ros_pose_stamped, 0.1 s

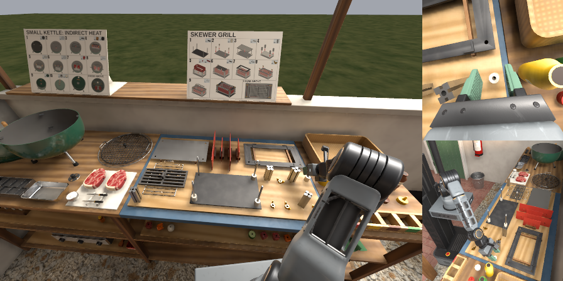R 516 -382 79, 61 -11 -79, -18 -98 0, 46. Base. Camera 25 158 718, 77 -7 -63, -9 -100 0
pose: {position: {x: 0.5156, y: -0.3815, z: 0.0790}, orientation: {x: 0.942, y: -0.087, z: 0.324, w: 0.029}}
gripper: {position: 0.0459}
base: {forward: 0.0000, left: 0.0000, turn_left: 0.000}

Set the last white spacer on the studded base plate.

pose: {position: {x: 0.5156, y: -0.3805, z: 0.0699}, orientation: {x: 0.942, y: -0.085, z: 0.324, w: 0.030}}
base: {forward: 0.0002, left: 0.0000, turn_left: 0.000}
